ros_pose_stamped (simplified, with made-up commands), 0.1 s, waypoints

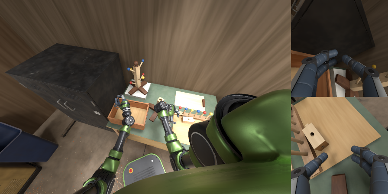R 333 -400 93, -47 -35 -81, -48 87 -9, 53, tips 0 -36 146, 12 34 146, -12 35 146. L 636 16 219, 92 31 -23, 37 -59 72, 10, tips 0 14 145, 12 -13 147, -12 -13 147. Camera 102 -28 882, 56 -21 -80, -36 -93 0
right_pose: {position: {x: 0.3328, y: -0.3998, z: 0.0928}, orientation: {x: 0.226, y: -0.925, z: 0.119, w: 0.281}}
right_gripper: {position: 0.0532}
right_thumb: {thumb_x: 0.0000, thumb_y: -0.0359, thumb_z: 0.1457}
right_index: {index_x: 0.0115, index_y: 0.0343, index_z: 0.1464}
right_middle: {middle_x: -0.0115, middle_y: 0.0346, middle_z: 0.1465}
left_pose: {position: {x: 0.6364, y: 0.0164, z: 0.2190}, orientation: {x: 0.657, y: 0.427, z: 0.601, w: 0.157}}
left_gripper: {position: 0.0097}
left_thumb: {thumb_x: 0.0000, thumb_y: 0.0140, thumb_z: 0.1451}
left_index: {index_x: 0.0115, index_y: -0.0129, index_z: 0.1468}
left_middle: {middle_x: -0.0115, middle_y: -0.0129, middle_z: 0.1468}

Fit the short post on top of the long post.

right_pose: {position: {x: 0.3307, y: -0.4145, z: 0.0989}, orientation: {x: 0.314, y: -0.865, z: 0.201, w: 0.336}}
right_gripper: {position: 0.0535}
right_index: {index_x: 0.0115, index_y: 0.0340, index_z: 0.1467}
right_middle: {middle_x: -0.0115, middle_y: 0.0340, middle_z: 0.1466}
left_pose: {position: {x: 0.6366, y: 0.0163, z: 0.2187}, orientation: {x: 0.657, y: 0.427, z: 0.601, w: 0.157}}
left_gripper: {position: 0.0098}
left_thumb: {thumb_x: 0.0000, thumb_y: 0.0142, thumb_z: 0.1452}
left_index: {index_x: 0.0115, index_y: -0.0128, index_z: 0.1462}
left_middle: {middle_x: -0.0115, middle_y: -0.0128, middle_z: 0.1462}
